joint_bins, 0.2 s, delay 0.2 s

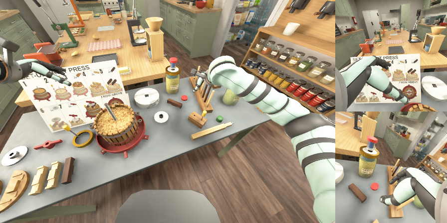R joints 66 49 -42 104 72 -98 114, 600 -139 189, 15 33 -93, 94 -34 3, 24, tips 13 14 105, 13 66 106, 5 36 63. L joints 12 95 17 123 93 -75 118, 490 354 319, 41 -49 -77, -76 -64 0, 81, tips 13 10 103, 18 -89 104, 3 -89 105. Torso joints 222. Base. Head 0 42. Camera 154 1 540, 63 0 -77, 0 -100 0

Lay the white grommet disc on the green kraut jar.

128 106 119 132 111 117 160 78 128 128 128 128 128 128 128 128 128 128 128 128 128 128 128 128 255 128 128 128 128 128 128 128 128 128 128 128 128 128 128 128
